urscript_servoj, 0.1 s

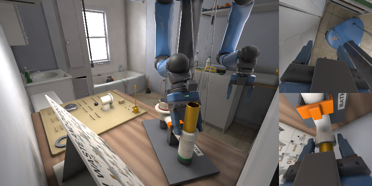R joints 1 5 102 7 -77 167, 574 -197 988, 50 11 -86, -21 98 0, 66. L joints -15 -22 130 0 -101 -25, 308 155 970, 11 -3 -99, -64 -77 -5, 70. Torso joints 816. Base. Camera 925 -356 1268, -92 0 -39, 0 100 -1
servoj([0.0130, 0.0860, 1.7846, 0.1158, -1.3445, 2.9151]) # right
rq_move(77) # right
servoj([-0.2647, -0.3913, 2.2735, -0.0036, -1.7639, -0.4340]) # left
rq_move(65) # left
set_torso([0.816])
set_base([0.000, 0.000, 0.0000])

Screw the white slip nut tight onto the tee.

servoj([0.0856, 0.1194, 1.7446, 0.2705, -1.3970, 2.6106]) # right
servoj([-0.2663, -0.3896, 2.2722, -0.0041, -1.7646, -0.4326]) # left
set_base([0.000, 0.000, -0.0002])
